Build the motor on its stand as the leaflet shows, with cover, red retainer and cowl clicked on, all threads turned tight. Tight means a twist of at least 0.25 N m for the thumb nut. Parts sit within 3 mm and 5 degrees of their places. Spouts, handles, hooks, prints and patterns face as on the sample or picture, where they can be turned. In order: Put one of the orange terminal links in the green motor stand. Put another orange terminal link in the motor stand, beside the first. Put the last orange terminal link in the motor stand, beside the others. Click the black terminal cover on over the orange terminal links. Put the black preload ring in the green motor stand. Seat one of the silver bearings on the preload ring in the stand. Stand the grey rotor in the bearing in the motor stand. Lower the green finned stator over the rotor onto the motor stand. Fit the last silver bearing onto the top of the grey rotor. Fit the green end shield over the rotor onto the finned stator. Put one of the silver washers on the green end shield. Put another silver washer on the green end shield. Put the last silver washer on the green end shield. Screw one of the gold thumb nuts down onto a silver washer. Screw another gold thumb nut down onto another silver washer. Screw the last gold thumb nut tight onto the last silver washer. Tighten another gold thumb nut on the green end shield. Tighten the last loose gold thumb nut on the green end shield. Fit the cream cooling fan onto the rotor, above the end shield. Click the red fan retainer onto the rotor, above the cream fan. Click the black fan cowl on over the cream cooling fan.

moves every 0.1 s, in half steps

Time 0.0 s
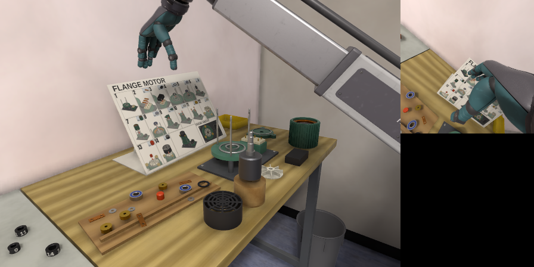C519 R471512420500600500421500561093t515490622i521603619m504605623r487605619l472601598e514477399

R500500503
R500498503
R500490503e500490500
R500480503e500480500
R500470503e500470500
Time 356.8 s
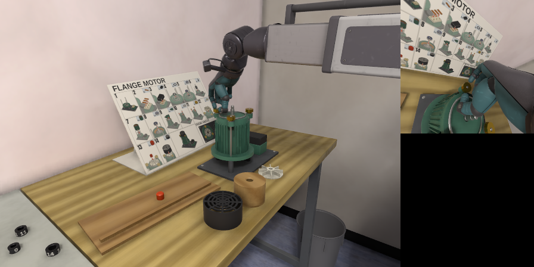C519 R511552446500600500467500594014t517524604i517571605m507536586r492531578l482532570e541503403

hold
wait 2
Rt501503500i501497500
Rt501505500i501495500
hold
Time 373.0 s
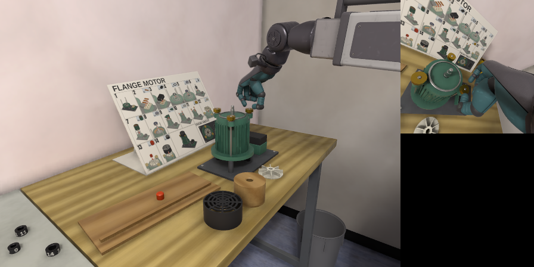C519 R535549442501600500446500584015t517524604i517571606m507536586r491531578l482532570e565501399

R499500502499408502500
R499502502499414502500
R499500502500444503500
hold
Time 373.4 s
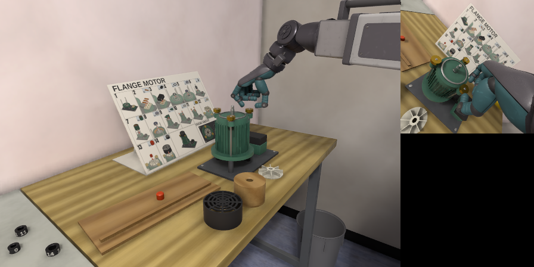C519 R535549442500600501413499549015t517524604i517571606m507536586r491531578l482532570e573501409

hold
hold
R499508502498500499500
R499516502
R499518502498500499500
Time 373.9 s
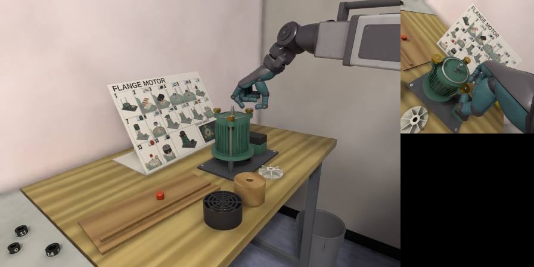C519 R535551442500600500413500549015t517524604i517571606m507536586r491531578l482532570e573502410

R499514502
hold
hold
hold
Rt501503500i501496500
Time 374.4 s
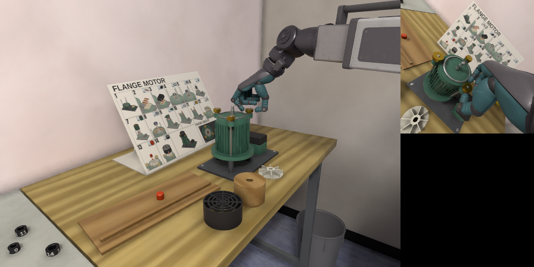C519 R535553442500600500413500549015t517524604i517571606m507536586r491531578l482532570e573504410

Rt501505500i501494499
Ri501494499
Ri501495499
Rt500502500i500499500
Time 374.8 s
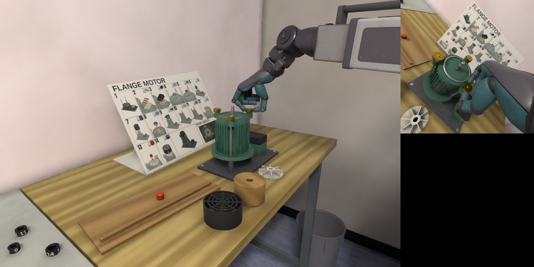C519 R535553442500600500413501549007t518529604i518565605m507536587r491531578l482532570e573504410

Rt500502500
Rt500499499i500499499
Rt501507496i502489494m500499498r500500497l501500499
Rt502517491i504481488m500498496r500499496l501499496
Rt502523488i505476483m500498496r500499496
R500500500500510500500i505478484m500498496r500499496l501499496
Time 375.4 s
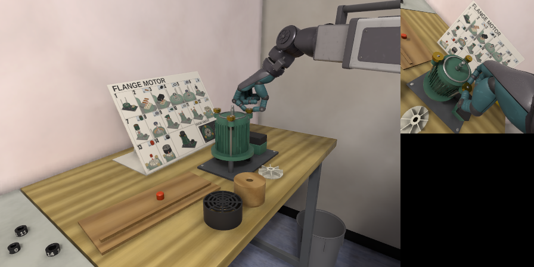C519 R535553442501600499413501549004t518530604i518563604m507535583r491530575l483531566e573504410

R500500500500532500500t502524487i505477484m500498496r500499496l501500496
R500502500500544500500t503524486m500499496r500499496l501500496
R500502500502540501500m500499496r500499496l501500496
R500502500502536501500m500499496r500499496l501500496
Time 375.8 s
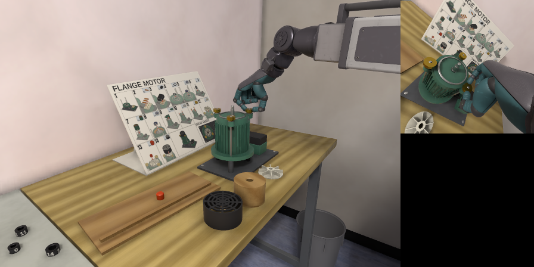C519 R535552442501600499430501571002t514531604i519564605m507533578r492529570l483531561e570503405

R502502501502534501500m500499496r500499496l501500496
R500502503502534501500i504477483m500499496r500499496l500500497
R500502503500534500500m500499496r500500496
R500502503500530500500t509524485m500500497
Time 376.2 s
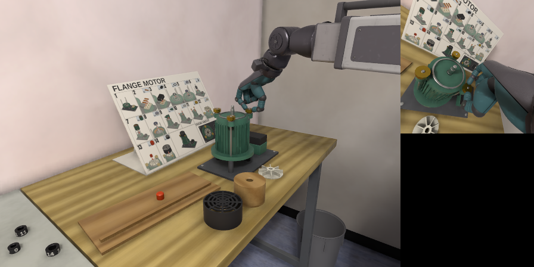C519 R535552441501600499448501586001t512531605i520562603m507532573r492528566l483531557e567503400

R502504501502522501500t510524484i503479486m500500497r500500497
R502506501502516501500t510525482m500501498r500500497
R502506501500512500500
R502506501498512499500
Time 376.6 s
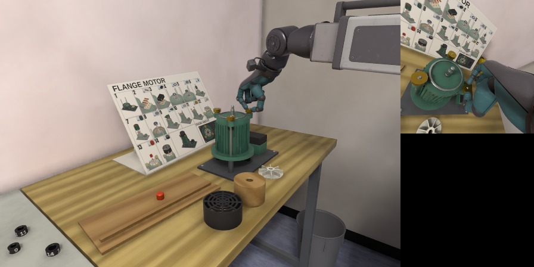C519 R535552441500600500457500591000t511532605i520562603m507532570r492528565l483531556e565503398

R502506501498512499500t511524482i503479487r500501498
R502508501500512500500
R502508501500512500500t512524481
R500508503498514499500
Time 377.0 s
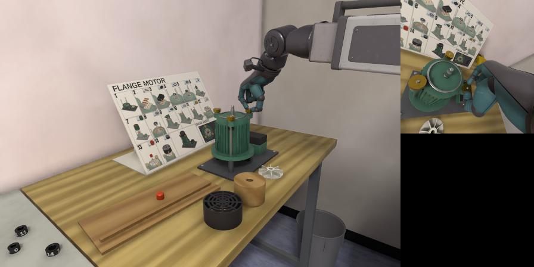C519 R535552441500600500465500594000t513532606i519562603m507533570r492529564l483531556e563503397

R500508503498514499500
R499508502498512499500
R498502503500500500500t510525480i503480488
hold
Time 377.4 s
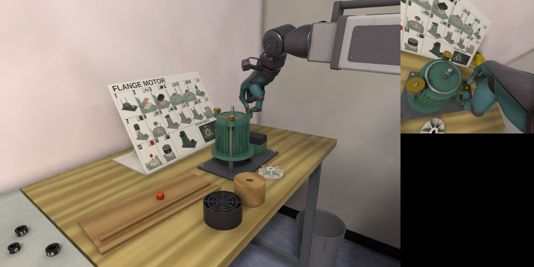C519 R535552442500600500468500595001t514532606i519562604m507533570r492529564l483531556e562503397

hold
Rt510525479
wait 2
R496502502498508499500
R496502502498516499500
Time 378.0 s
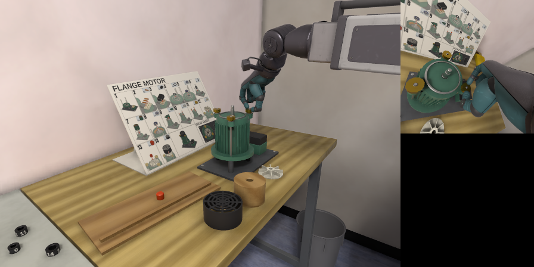C519 R535552441500600500471500596000t515532606i520562604m507533570r492529564l483531556e562503397

R496502502498522499500t510525478i503480489
R496502502500524500500
R496504502500520500500
R499502502500496500500
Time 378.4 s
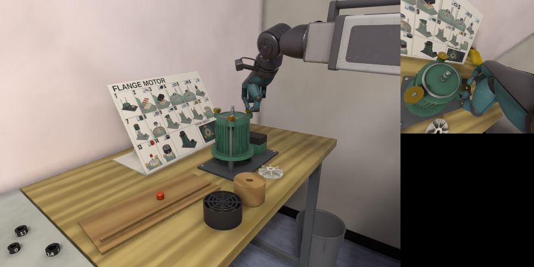C519 R535551441499600501483499598000t516532606i519562605m507533570r492529564l483531556e559503395

R499502502498488499500
hold
R498502503
hold
Rt506520485i503485492r500500499
R498502503498504499500t502506496i501496498r500500499
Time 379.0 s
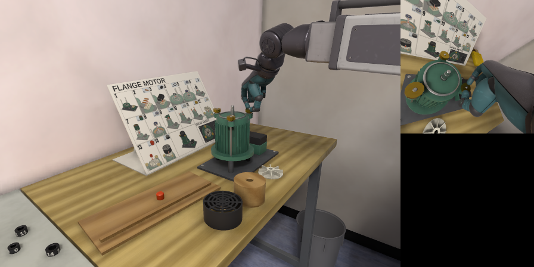C519 R535551441500600501477499597000t517532606i518562605m507533570r492529564l483531556e561503395

Rt500499500i500501500r499500500l499500500
Rr499500500l499500500
Rt500499500i499502500r500500499l501500500
Rt500499500r501500500l501500500
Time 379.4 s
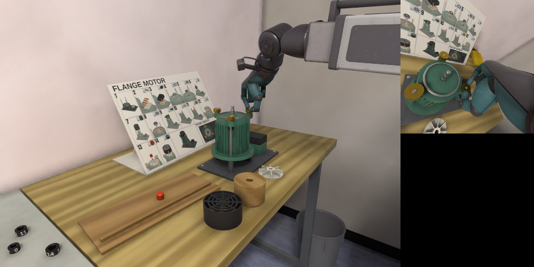C519 R535551441500600500479500598002t517531606i518564604m507533570r492529564l483531556e560503396

Rt500496500i499505501
Rt500492499i499508501m500500503r500500503l500499504
R499498502500498500500t500492500i499509501m500501510r499501507l500499507
R499480502t500497498i499504500m500502511r499501505l500500506
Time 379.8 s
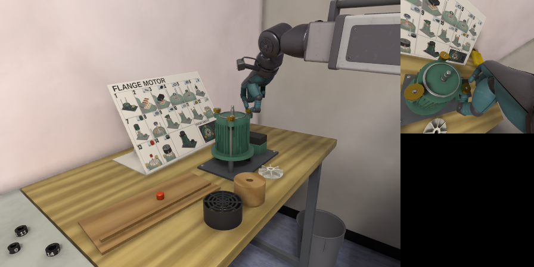C519 R535551441500600500478500597015t517523606i517572606m507533577r492529569l482530561e560503396

R499462502i500500499m500502510r499500503l500502509
R499454502t500502499i500498500m499503507r500501503
R499458502r500501503
R502476501m500501503r500501503l500501504
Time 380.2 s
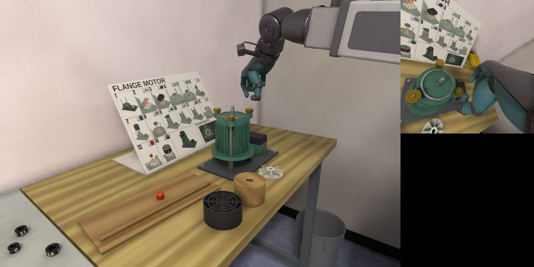C519 R535543441500600500478500598014t517524604i517571605m506536585r492530574l482532567e560496396

R500492503r499501503l500501503
R499500502r499501503
hold
Rm500501500r500500501l501500501
Rt501497504i499505506
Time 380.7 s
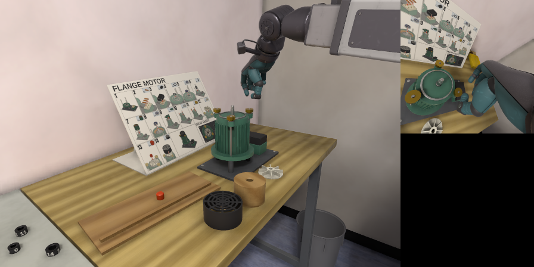C519 R535541441500600500478500597014t517525605i517571606m507536586r491532578l482532570e560495396

Rt502488512i498515513
Rt500476516i498526512
Rt498472512i500523506
Rt500479505i501513501
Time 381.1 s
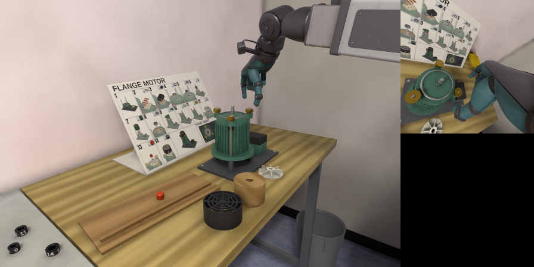C519 R535541441500600500478500597055t517498622i515598619m507537587r491532578l482532570e560495396

Rt501488501i501507499
Ri500504499
Rt498498500
Rt497499500 B498500500
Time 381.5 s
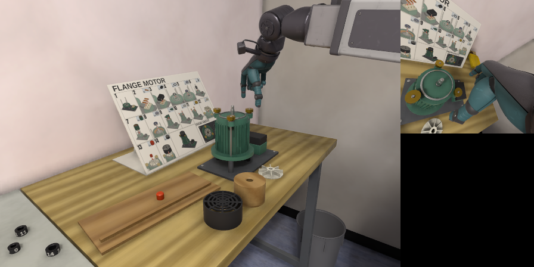C519 R535541441500600500478500597065t517490622i516603618m507537587r491532578l482532570e560495396

B489499500
B474497500
B460495500
B453495500
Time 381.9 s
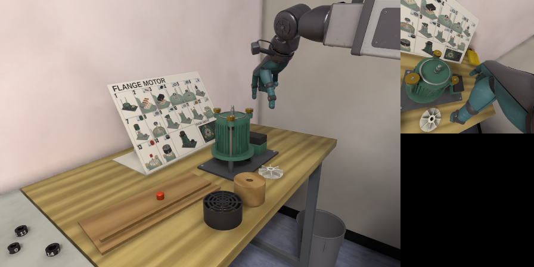C519 R545542435500600500478500597066t515490622i516603618m507537587r491532578l482532570e569495391

B457495500
B469497500
B486498500
hold
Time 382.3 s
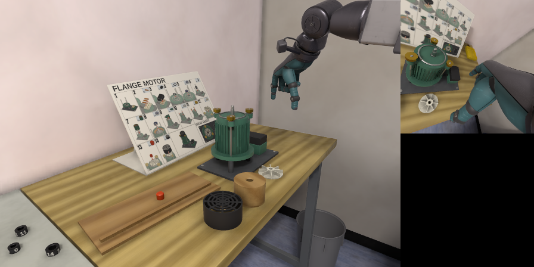C519 R555541429500600500478500597066t515490622i516603618m507537587r491532578l482532570e580495384

hold
hold
hold
hold
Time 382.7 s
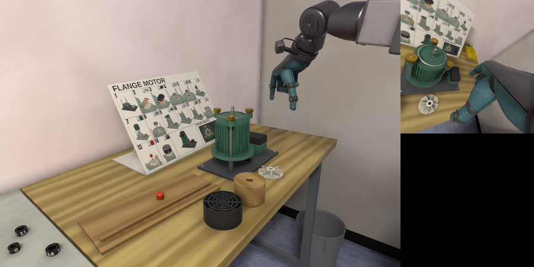C519 R555541430500600500478500597066t515490622i516603618m507537587r491532578l482532570e580495384

hold
hold
R497512498t500504500i500497501
R494526495t500507500i500494502
R490550490t500510500i500491503
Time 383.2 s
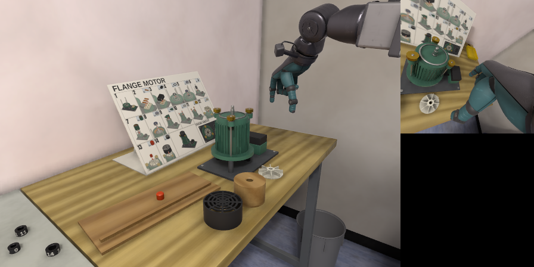C519 R554544429500600500478500597060t515493622i516600619m507537587r491532578l482532570e580497383

R486572485500502500500t500511500i500492502
R484588481t500511500i500494502
R483594480500502500500t499511500i499494501
R483592480t499510500i499492501
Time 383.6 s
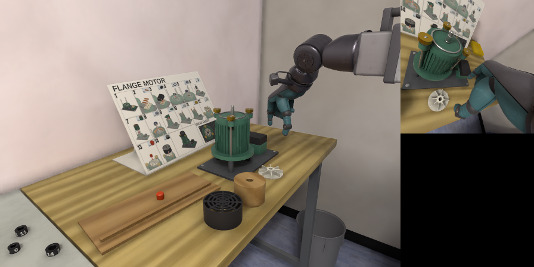C519 R551561425500600500479500598042t515507622i515591622m507537587r491532578l482532570e577511380

R483584482499502502500t500507500i500491501
R488562486t500506500i500491501
R493538492500502500500i500491501
R497518498t500504500i500494500
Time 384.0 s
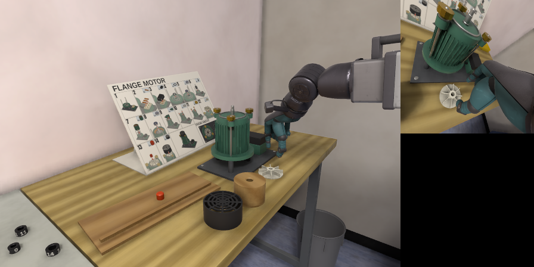C519 R549575422500600500480500598028t515515622i515580623m507537587r491532578l482532570e575522377

Rt500505500i500499500
Ri500499500
Rt500500499i500497500
Rt500500499
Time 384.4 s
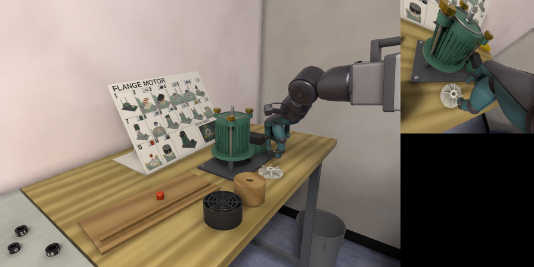C519 R549576422500600500480500598022t515519622i515576623m507537587r491532578l482532570e575522377

Rt500498500i500503500
Rt500502501i500499500
R499498502
Rt500502500
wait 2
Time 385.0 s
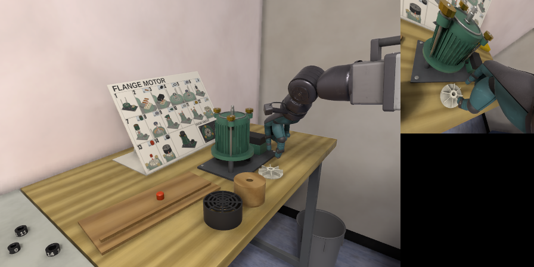C519 R549575422500600500480500598020t515521622i515574623m507537587r491532578l482532570e575522377

R497520500498500499500
R494540501
R494560501
R496568502500498500500
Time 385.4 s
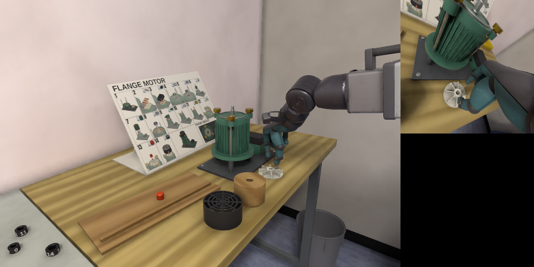C519 R548583422500600500480500598020t515521622i515574623m507537587r491532578l482532570e574528378

R499554502
R500530500
R500512500
hold
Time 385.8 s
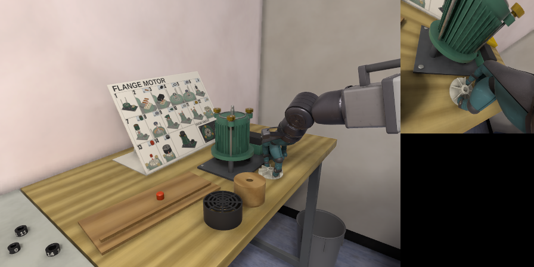C519 R548590422500600500479500598020t515521622i515574623m507537587r491532578l482532570e574534378

hold
Rt500502500i500490499
Rt500504500i500489499
hold
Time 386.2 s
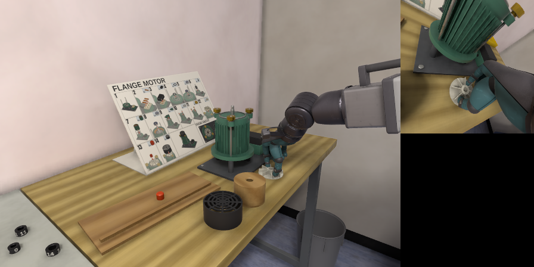C519 R548590422500600500479500598014t515523622i515567623m507537587r491532578l482532570e574534378

Rt500504500
Rt500504500
Rt500504500i500497500
Rt500505500
Rt500505500i500496500
Rt500506500i501495499
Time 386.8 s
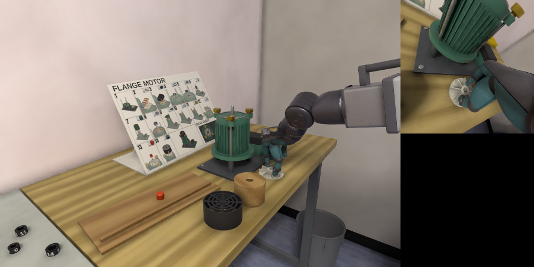C519 R548590421500600500479500598010t515526622i515565623m507537587r491532578l482532570e574534378

Rt501506499
Rt501507499i501496499
Ri500499500
Ri500499500
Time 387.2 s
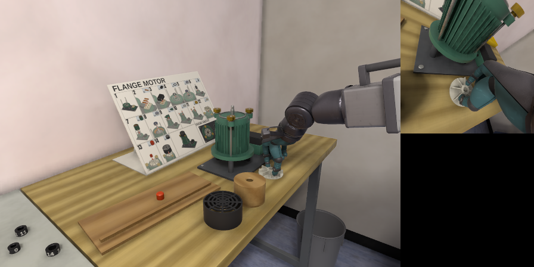C519 R548590421500600499479501598009t515528622i516566623m507537587r491532578l482532570e574534378

Rt500506500
Ri500495499
Rt500506499
Rt501507499
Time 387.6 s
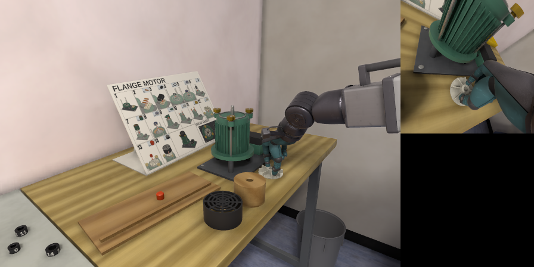C519 R548590421500600500479501598008t514530623i515568623m507537587r491532578l482532570e574534378

Ri501497500
Ri500502500
Rt500507499
hold
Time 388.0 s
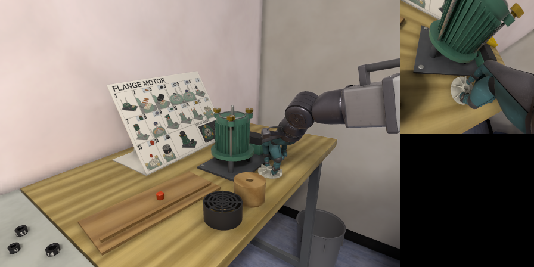C519 R548590421500600500479500598006t515533623i515571623m507537587r491532578l482532570e574534378

hold
Rt501506499
hold
hold
Rt501506499
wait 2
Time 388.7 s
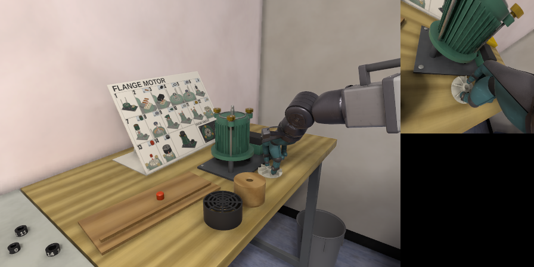C519 R548590421500600500479500598004t514536623i515573623m507537587r491532578l482532570e574534378

Rt500506499
hold
Rt501507499
hold
Rt501507499
Rt501508499
Rt501508496i501488499m500499499r500499499
Rt502514494i502482498m500498496r500499496l501499497
Rt503518491i503478496l502499496
Rm500498496r500499496
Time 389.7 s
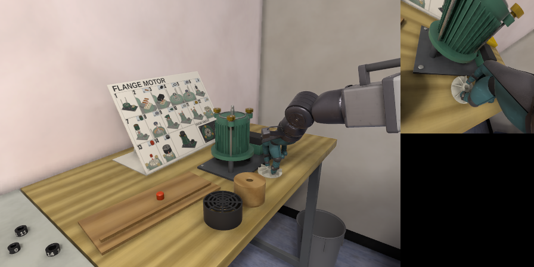C519 R548590422500600500479501598001t514537623i515571623m507535583r491531575l482531567e574534378

Rm500498496r500499496l502500496
Rt502518493m500498496r500499496l501499496
Rm500499496r500499496l501499496
Rm500499496r500499496l501500496
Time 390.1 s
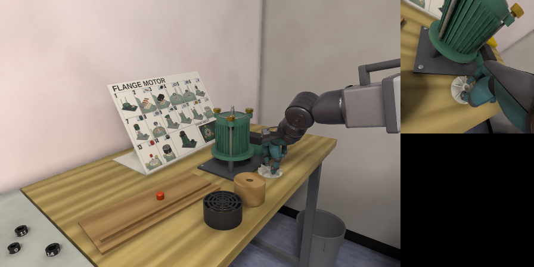C519 R548590422500600500479500598000t515537622i515570623m507533579r492529571l483530562e574534378

Rm500499496r500499496l501500497
R499500502m500499496r500499496l501500497
R499494502m500499496r500499496l500500498
R496474499m500499496r500500496
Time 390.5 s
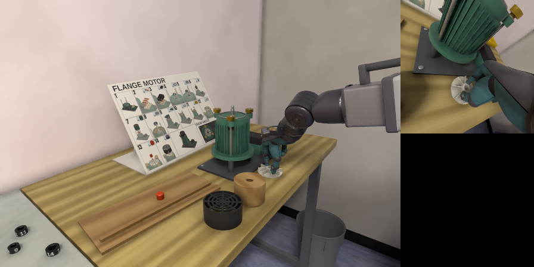C519 R547589422500600500479500598000t514537623i515570623m507532574r492528567l483530558e574534378

R491446496500498500500
R483422492500494500500m500500497r500500497l500501499
R478406489500490500500
R475398486500490500500
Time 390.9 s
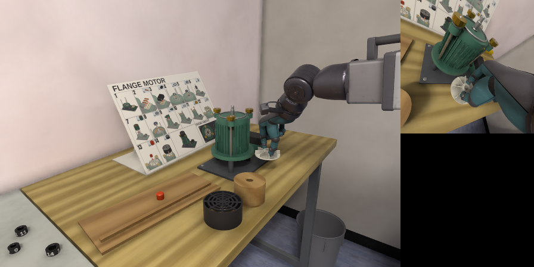C519 R544572419500600500475500597000t514537623i515570623m507532571r492528565l483531556e572521376

R472396487500490500500
R471394485500490500500
R472394487497490500500
R470402493497490500500
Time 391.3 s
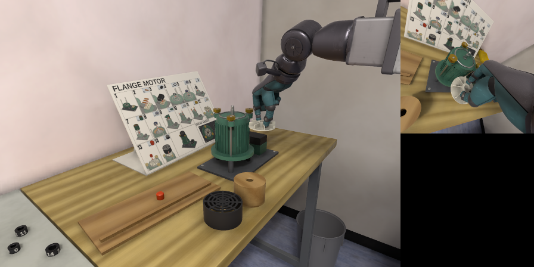C519 R538549416500600499468501595000t514537623i515570623m507532571r492528564l483531556e569503374

R466414505500490500500
R460436527500490500500
R452462557500488500500
R447486577499490502500
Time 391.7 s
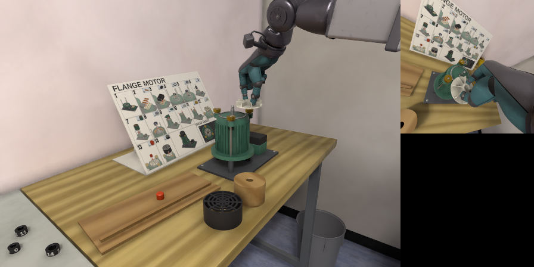C519 R529537423501600500461501592000t514537623i515570623m507532571r492528564l483531556e563491381

R447500580499492502500
R458508566500494500500
R475510544502496501500
R489508522502498501500
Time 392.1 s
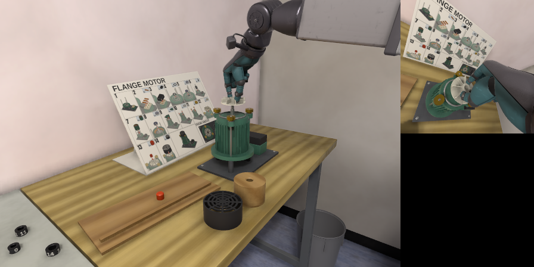C519 R522538435501600499457501590000t514537623i515570623m507532571r492528564l483531556e555491394

R497504508
R499502502
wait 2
R500502500497500500500
R499504502494500501500
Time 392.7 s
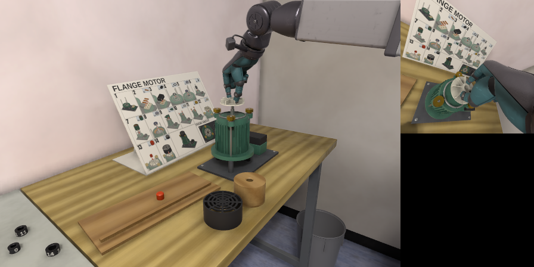C519 R521539435500600499457501590000t514537623i515570623m507532571r492528564l483531556e554492395

R500506503494502501500
R500510503
R499510502
R499510502
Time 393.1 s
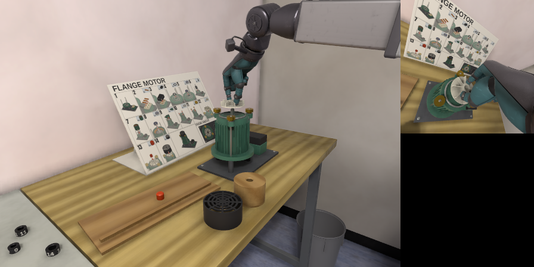C519 R521541435500600496458503591000t514537623i515570623m507532571r492528564l483531556e554493396

R500510500
R502512501
R500512503
R500514503
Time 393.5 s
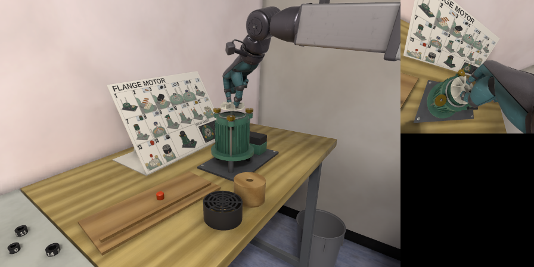C519 R521543435500600497458503590000t514536623i515570623m507532571r492528564l483531556e554495396

R499514502
R499516502
R500516503
R500516503
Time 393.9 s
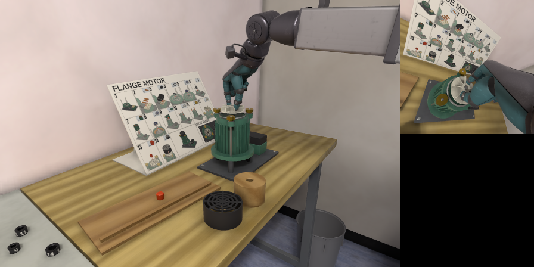C519 R521545435500600497458503590000t514536623i515570623m507532571r492528564l483531556e554496396

R500514503t504518493i502482497m500500499r500501498
R500514503
R500514503
R499514502
